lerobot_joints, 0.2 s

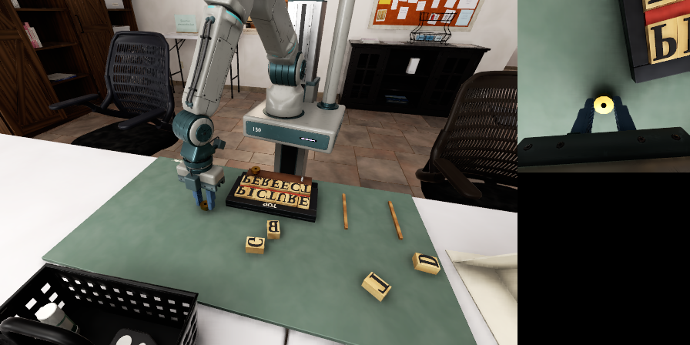R joints -1 44 -9 109 13 28 -19, 542 -59 36, 0 -1 -100, -1 100 -1, 29. Torso joints 495. Base. Camera 927 263 476, -75 -32 -57, -40 92 1
{"j1.pos": -0.6, "j2.pos": 44.4, "j3.pos": -9.5, "j4.pos": 108.5, "j5.pos": 13.5, "j6.pos": 28.2, "j7.pos": -18.6, "grip.pos": 26, "t1.pos": 494.6, "forward.pos": 0.0, "left.pos": 0.0, "turn_left.pos": 0.0}

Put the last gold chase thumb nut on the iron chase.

{"j1.pos": -0.6, "j2.pos": 44.2, "j3.pos": -9.5, "j4.pos": 108.7, "j5.pos": 13.5, "j6.pos": 28.2, "j7.pos": -18.5, "grip.pos": 1, "t1.pos": 494.6, "forward.pos": 0.0, "left.pos": 0.0, "turn_left.pos": 0.0}
